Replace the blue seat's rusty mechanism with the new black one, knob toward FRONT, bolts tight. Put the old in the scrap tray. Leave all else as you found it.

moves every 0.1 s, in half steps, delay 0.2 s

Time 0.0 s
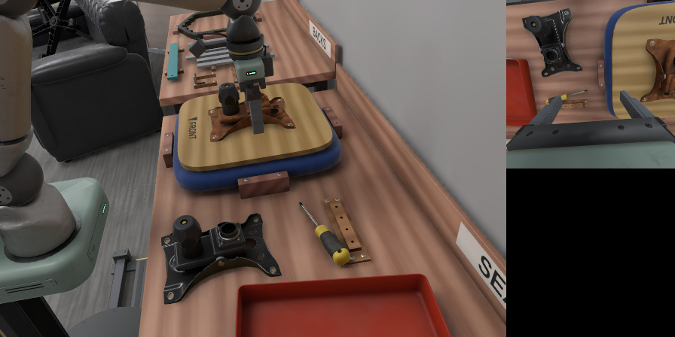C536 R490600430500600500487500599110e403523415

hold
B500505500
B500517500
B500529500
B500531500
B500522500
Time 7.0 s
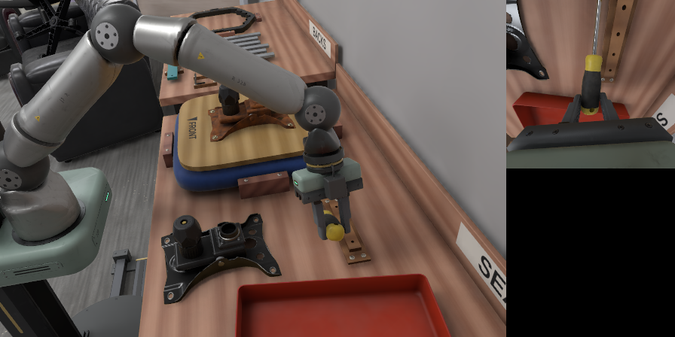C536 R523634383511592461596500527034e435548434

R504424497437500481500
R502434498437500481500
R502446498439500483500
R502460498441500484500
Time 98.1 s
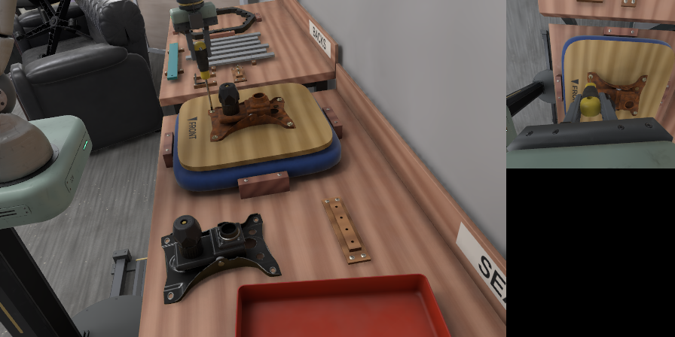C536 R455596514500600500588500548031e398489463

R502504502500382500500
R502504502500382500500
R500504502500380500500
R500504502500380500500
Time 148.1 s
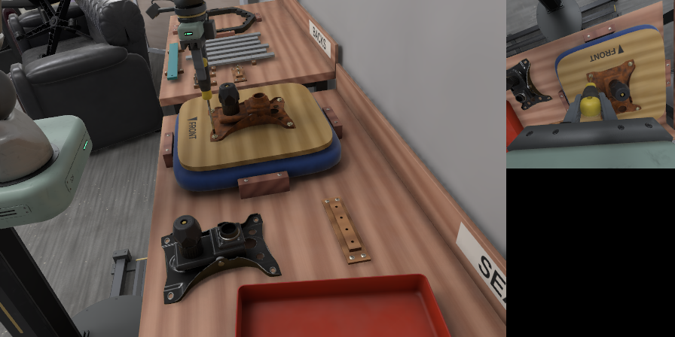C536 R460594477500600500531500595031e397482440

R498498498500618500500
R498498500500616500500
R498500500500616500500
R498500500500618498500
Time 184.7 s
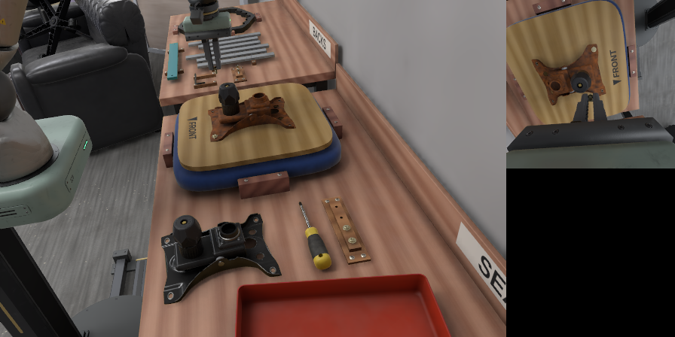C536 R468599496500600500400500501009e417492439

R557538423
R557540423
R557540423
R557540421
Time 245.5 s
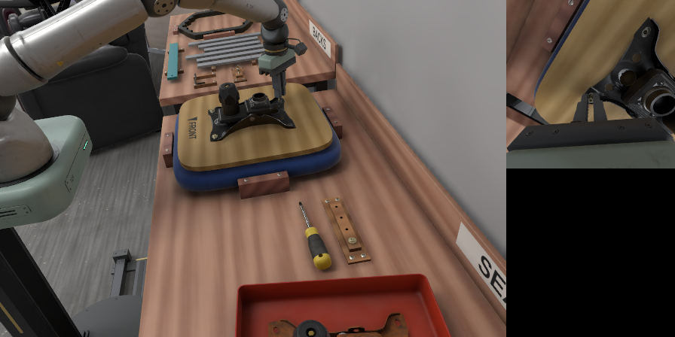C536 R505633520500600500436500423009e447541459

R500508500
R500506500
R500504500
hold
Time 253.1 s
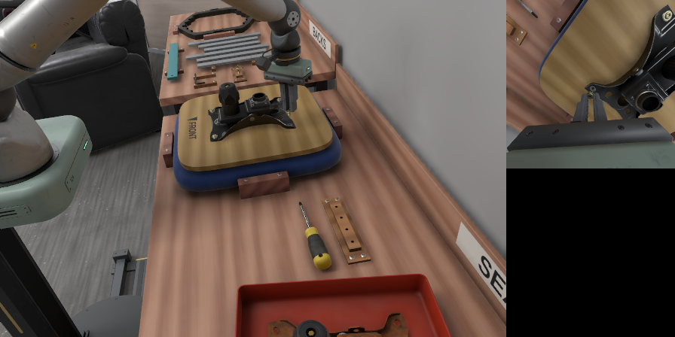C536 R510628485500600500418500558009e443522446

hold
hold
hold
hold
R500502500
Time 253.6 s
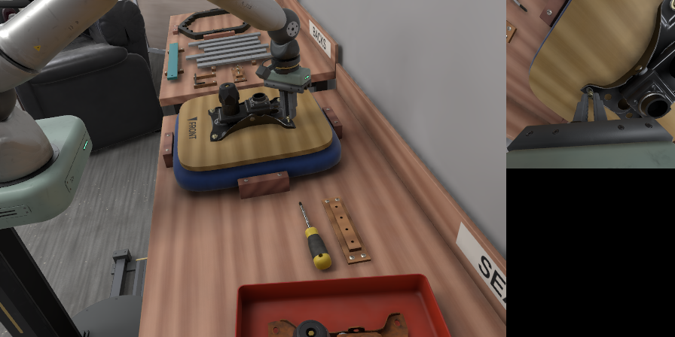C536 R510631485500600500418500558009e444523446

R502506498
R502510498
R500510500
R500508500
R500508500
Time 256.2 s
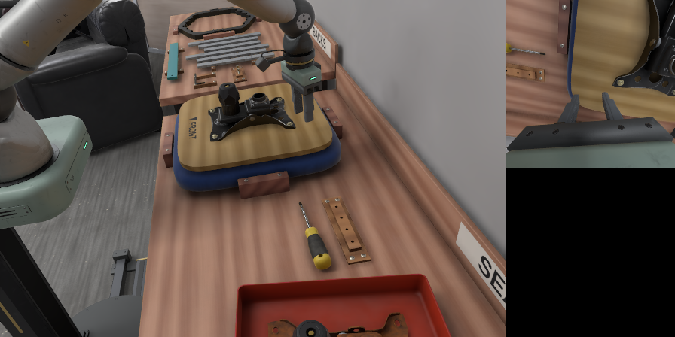C536 R520623462503600501473500596050e443519439

R528524403503560495500
R522524400503560495500
R514522401504560497500
R508524400504560497500
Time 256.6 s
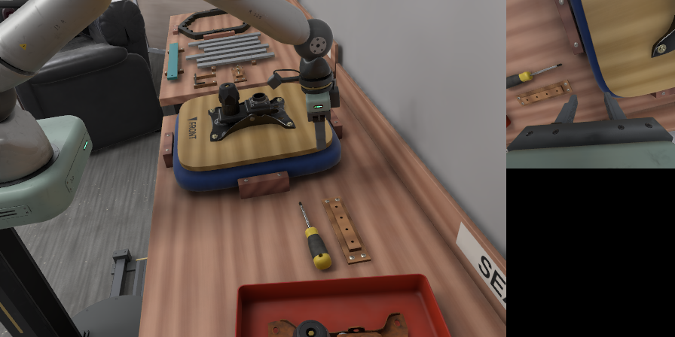C536 R526629438506600501525497597050e446522432

R499524399504560497500
R491524400506560497500
R486524403506560497500e500500456
R480522402506560497500
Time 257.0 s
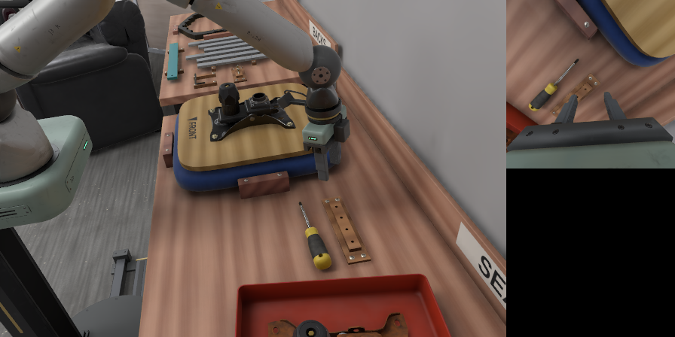C536 R526634416508600502566493575050e447523424

R476522404506560497500
R476522406506558499500
R480520416506552499500
R481516428504544499500
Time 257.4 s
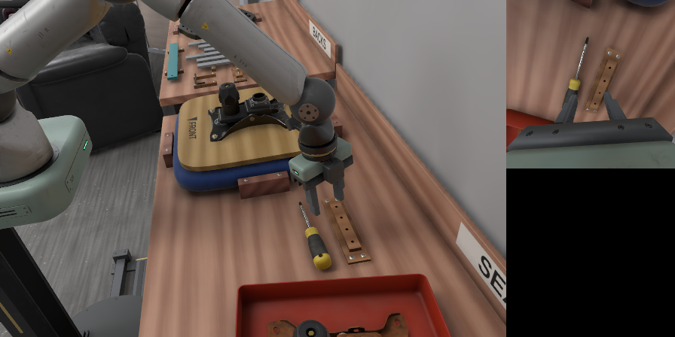C536 R521638397510599502590490542050e447524414

R484514446504534499500
R490516461502522498500
R494514475500514498500
R497506490500506500500
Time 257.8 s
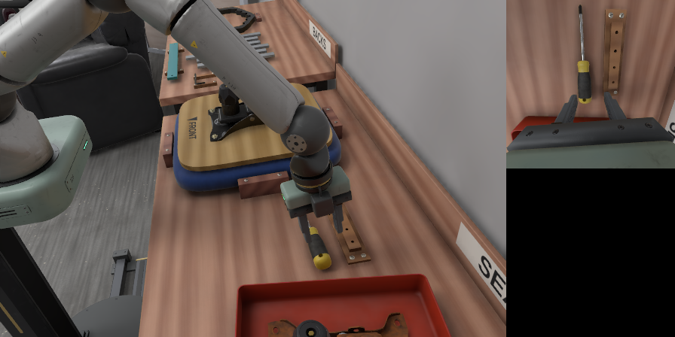C536 R518642384512599501598488515050e447525409

hold
hold
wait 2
R500522500
R498544498
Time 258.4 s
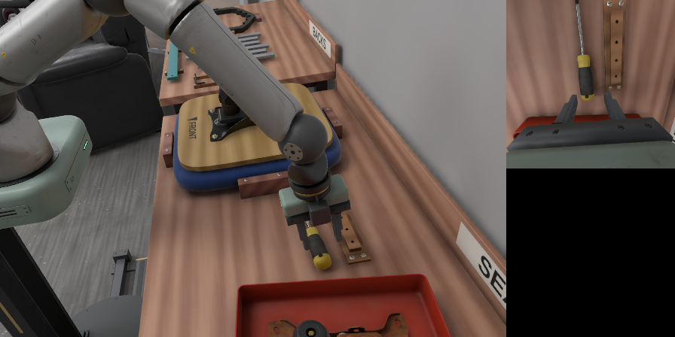C536 R517643383512599501598488514050e447526408

R498548498500502500500
R498540498
R498528500
R498518500
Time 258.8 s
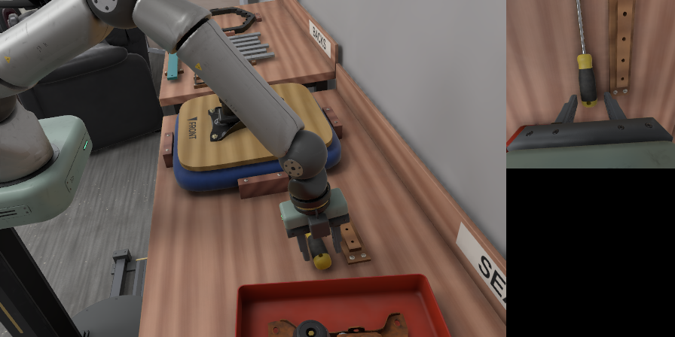C536 R517652383512599501598488513050e449531407

R498510500
R498510500
hold
hold
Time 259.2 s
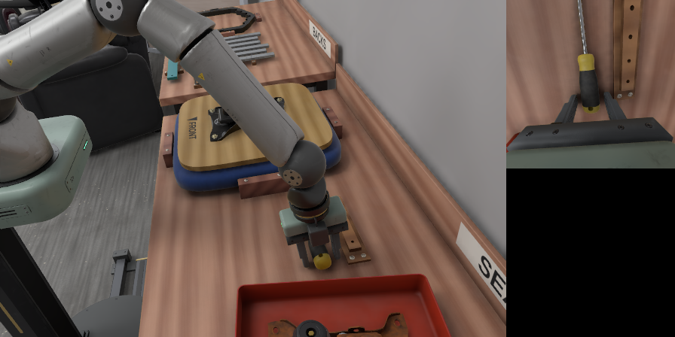C536 R517655383512599501598488513050e450533407

R500500500500500500460
R500500500500500500460
R500500500500500500460
R500500500500500500490
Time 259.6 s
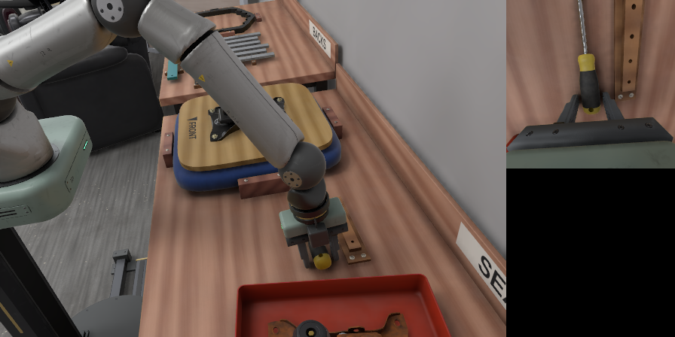C536 R517655383512599501598488513032e450533407

R500500500500500500490
R500500500500500500490
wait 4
R500480498494500513500
R498458498485500522500
R500442500474500514500
R501434496466502503500
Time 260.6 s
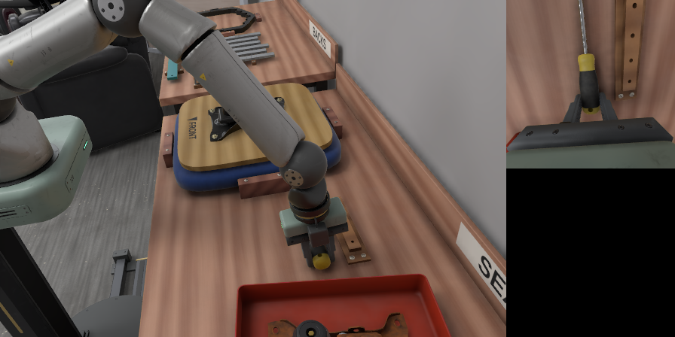C536 R516653382506600498599494513032e451534412

R501430496457502496500
R499428496450500493500
R501420496442500492500
R501418494438500493500
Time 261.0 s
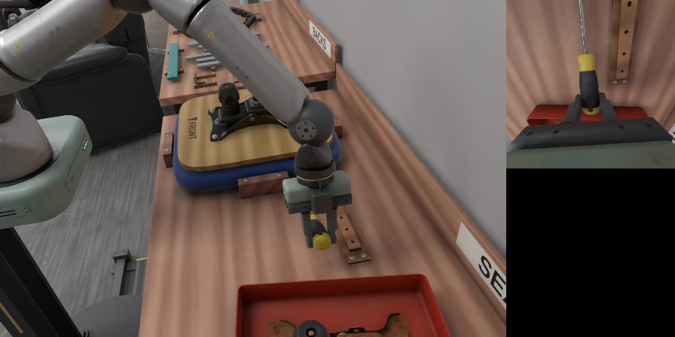C536 R516639382504595470599500513032e449527434

R501420496436500491500
R501424496434500491500
R502434498434500491500
R502444498436500491500
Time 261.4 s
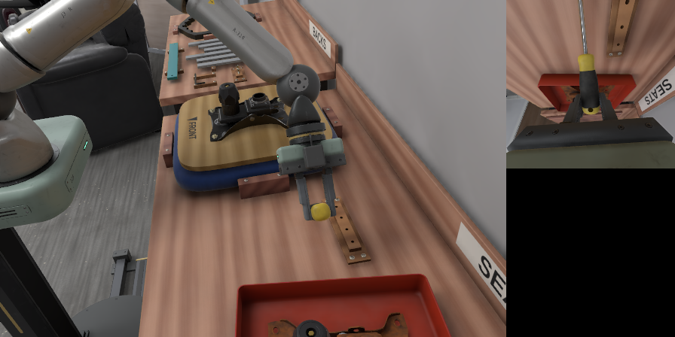C536 R516621380509572431599500513032e443535464

R502458498440500493500
R502472500444500492500
R500486500452500493500
R500498500461498496500
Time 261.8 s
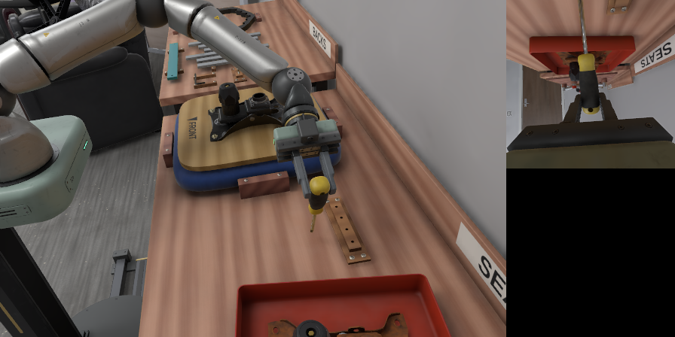C536 R517610380512533406599500513032e439561482

R500508500473498498500
R498512500484500498500
R500516500492500499500
R500518500
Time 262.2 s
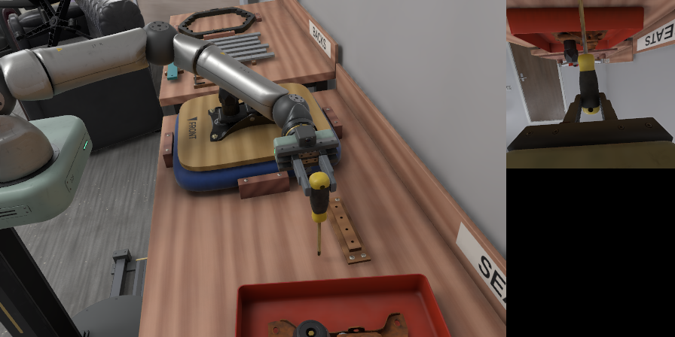C536 R517610380513508401599500513032e437578485

R500512498
hold
hold
R500510500512500502507
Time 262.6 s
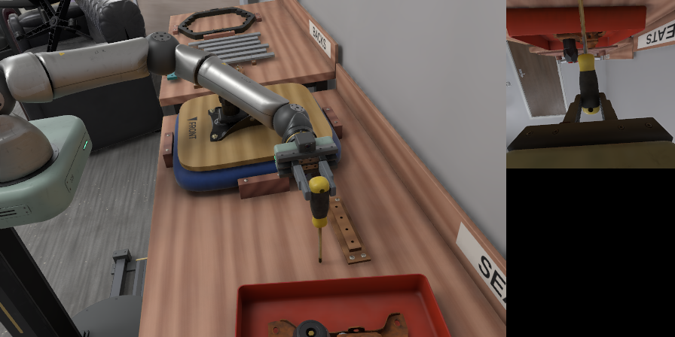C536 R517612380513505401599500513032e437580485

R500512500527500502500
R498514500537500505500
R498516498542500508500
R498518498546502509500
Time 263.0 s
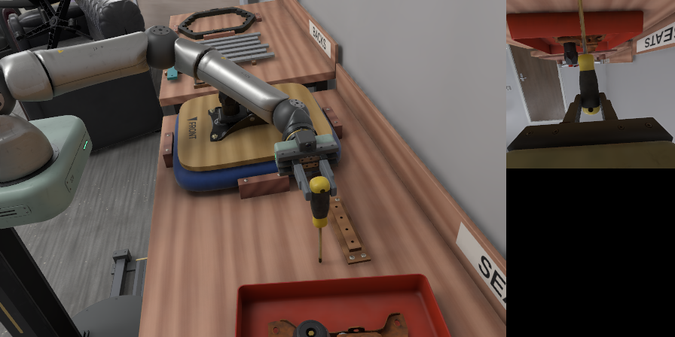C536 R517612380514516402599499514032e438569484

R500520502550502509500
R501520504554500508500
R499522504558500508500
R499522506560500507500
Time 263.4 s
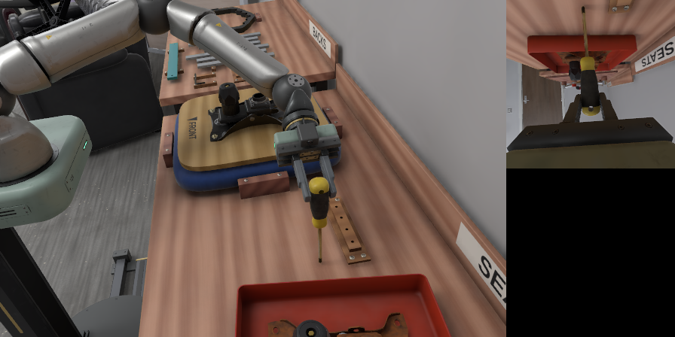C536 R517613380511548413599501513032e441544473

R499522508560500507500
R499520508558500508500
R499520508558498508500
R499518510556498508500
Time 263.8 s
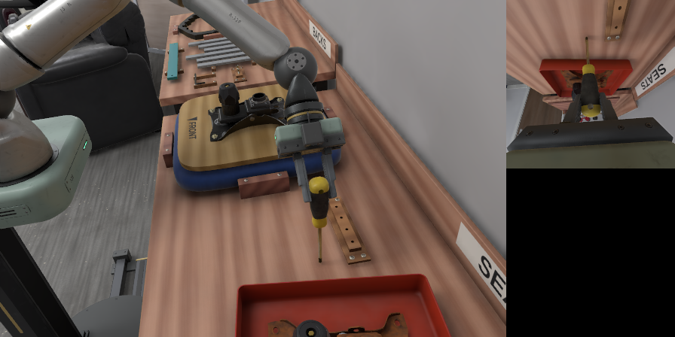C536 R516615381507579439599500512032e443523451

R499516510553500506500
R499516510550500507500
R497514508545500506500
R499514508541500504500
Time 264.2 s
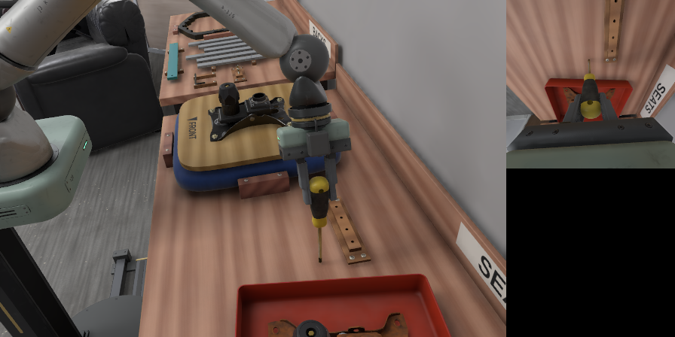C536 R516616382503596473599500513032e443516428

R499512506533500505500
R501512506521498503500
R499510506
R499510504
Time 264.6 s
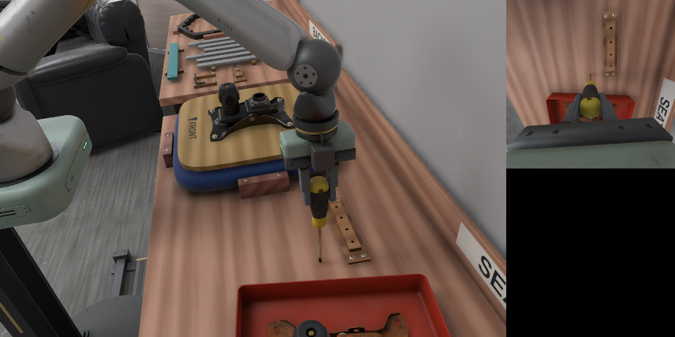C536 R516617383500600497599500513032e443517417

hold
hold
R501506504502500500490
R501502504
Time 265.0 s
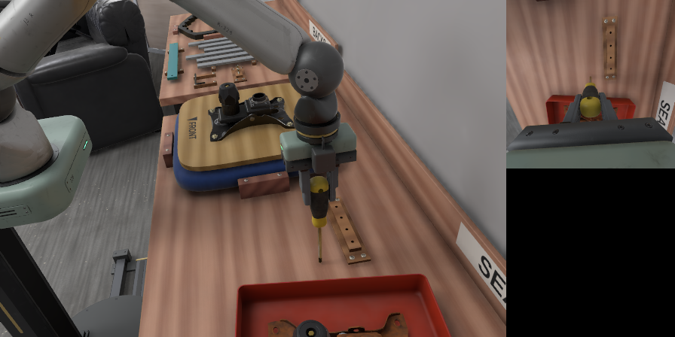C536 R516617383500600499599500513032e443517416

R500494502
R500484502502494500500
R500460502502464500500
R499440510500430500500
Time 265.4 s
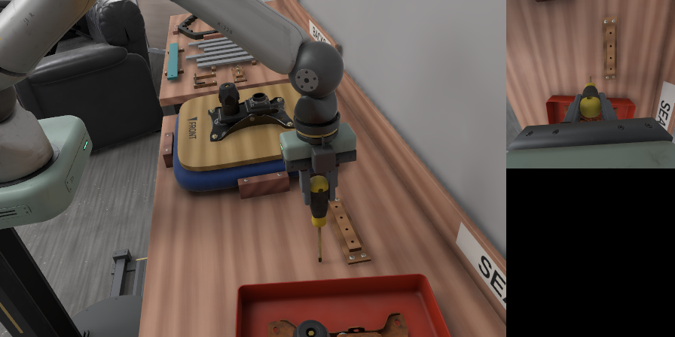C536 R516616383500600500599500514031e442516416

R498434527500406500500
R497440549500394502500
R496458567500390500500
R493476578500390500500
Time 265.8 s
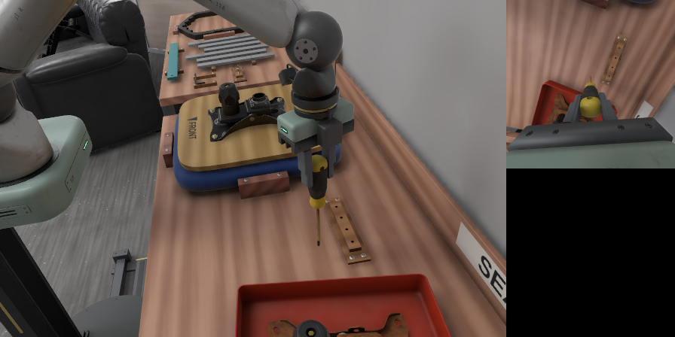C536 R516602389500600500569500573031e436509415

R492486582500390500500
R494490584500388502500
R494490584500388502500
R494492584500390500500
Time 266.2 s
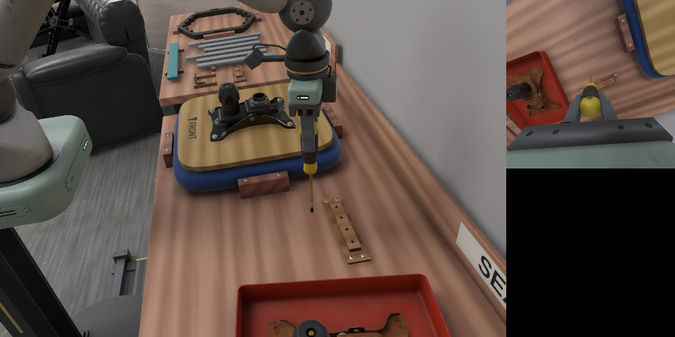C536 R514598405500600500501500600031e432503417

R492492584502390500500
R494490584502388500500
R494490582500390500500
R492492584500390500500
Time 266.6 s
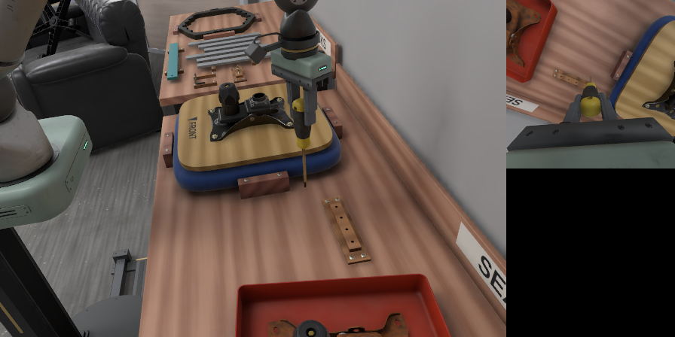C536 R513596423500600500425500567031e430502418

R492492584500388500500
R494492582500388500500
R494490584500390500500
R494490584500390500500
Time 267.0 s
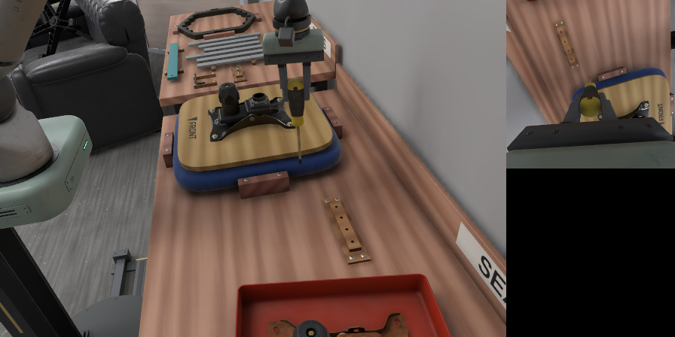C536 R512594442500600500401500487031e431502420

R494490584500390500500
R494492584502388500500
R494490584502388500500
R492492582500390500500
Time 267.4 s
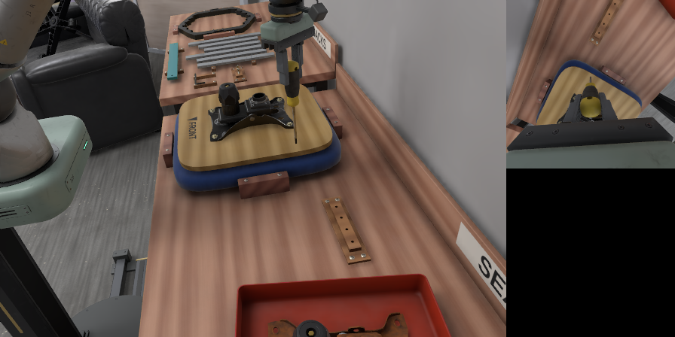C536 R510592460500600500444500417031e434505422

R493492580500396500500
R494496572500408500500
R495508549500438500500
R496518531500470500500
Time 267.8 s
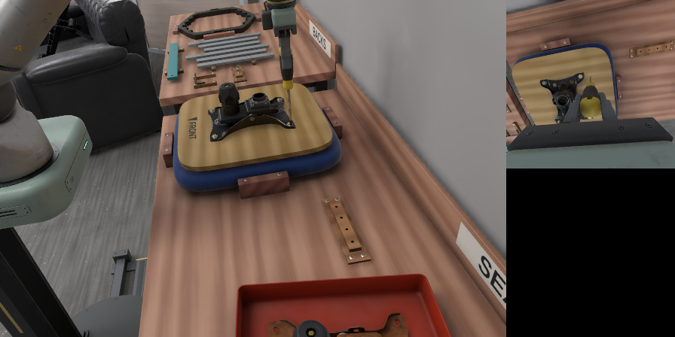C536 R509590478500600500521500402031e439511427

R500516512500490500500
hold
hold
hold
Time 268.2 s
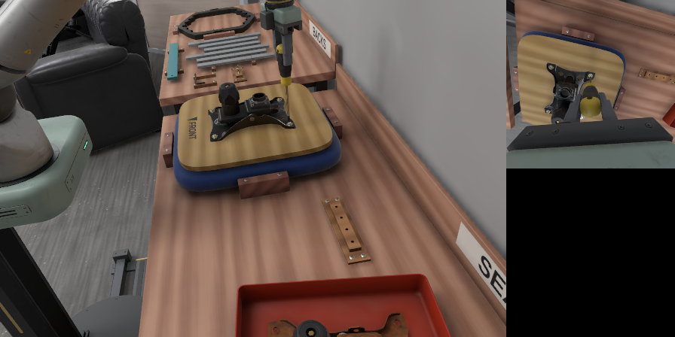C536 R509593484500600500542500409031e440513429

hold
R500504500
R500510500
R500512500
R500510500500508500500
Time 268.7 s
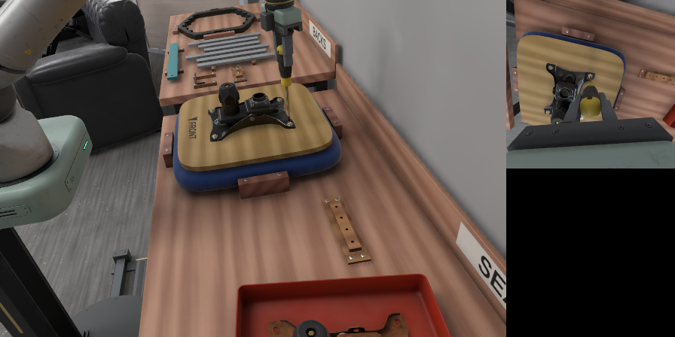C536 R509595484500600500542500409031e440513429

R498506500500548500500
R498506502500594500500
R501506504500614500500
R501506504500618502500
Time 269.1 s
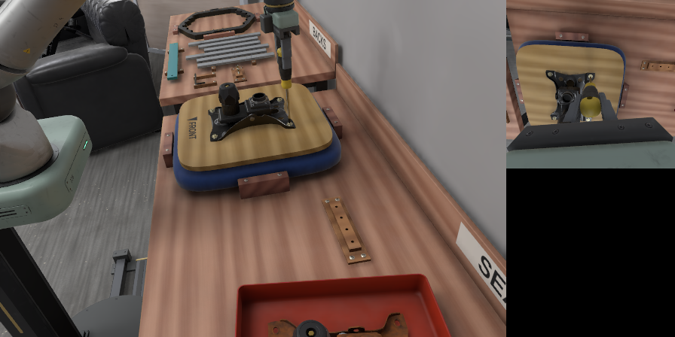C536 R508595484500600500496500400031e439512431

R503504504500618500500
R503504504500620500500
R503504504500620500500
R505504503500618500500
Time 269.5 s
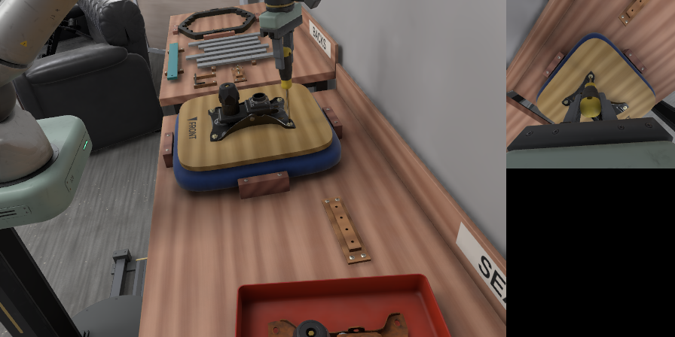C536 R509595485500600500419500441031e437510437

R504504501500618500500
R504504501500618498500
R504504499500618498500
R506504499502620498500
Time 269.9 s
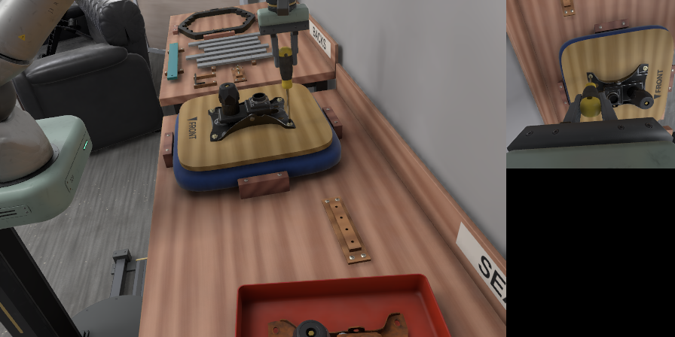C536 R510595485500600500401500515031e435509443

R506504497502620498500
R504504497500618498500
R504504497500618498500
R503504495500618498500
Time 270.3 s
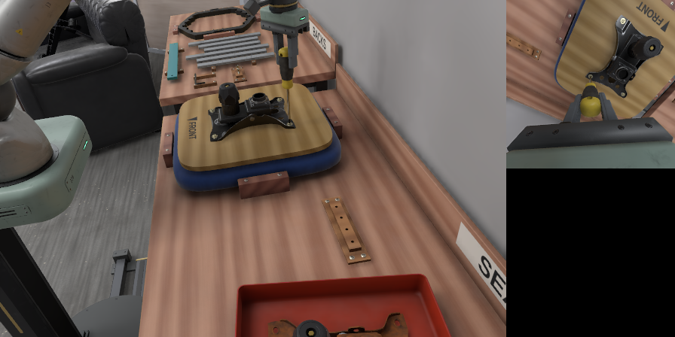C536 R510595484499600500460500592031e432508449

R501504496500618498500
R501504496498618498500
R499504496498618498500
R497504496498618498500
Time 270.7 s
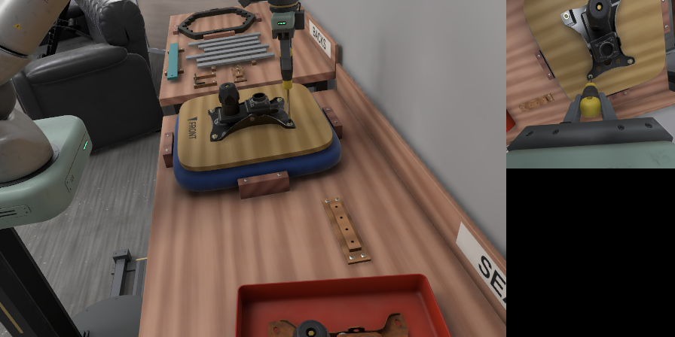C536 R510595484499600500547500588031e430508454

R497504496498620498500
R497504496498620498500
R498504498498618498500
R496504499498618500500
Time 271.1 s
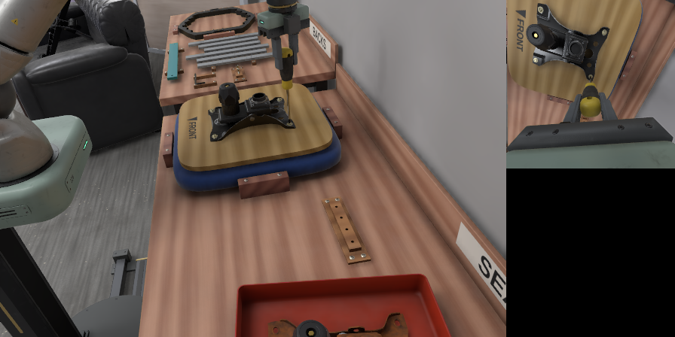C536 R510595483500600501596500529031e427508460

R496504499498618500500
R496504501498620500500
R496504503498620500500
R498502502498610500500
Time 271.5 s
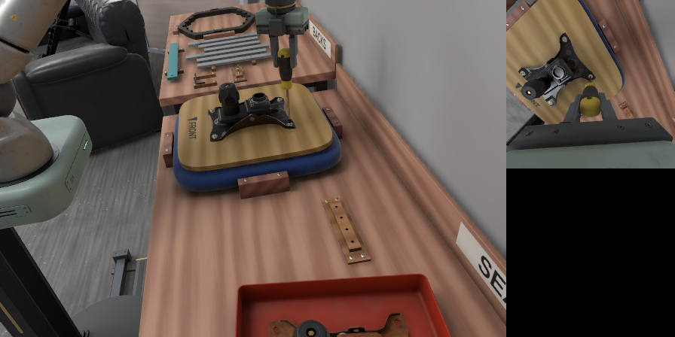C536 R509596483500600501582500443031e425509466

R498496500498568500500
R500488500500516500500
R500488498500454500500
R502494498498406500500
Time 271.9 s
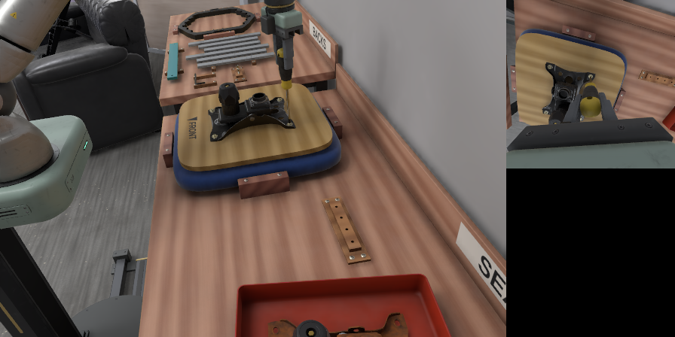C536 R509595484500600500545500411031e423510470

R504500497500388500500
R504500497500384502500
R504500497500384500500
R504500499500382500500
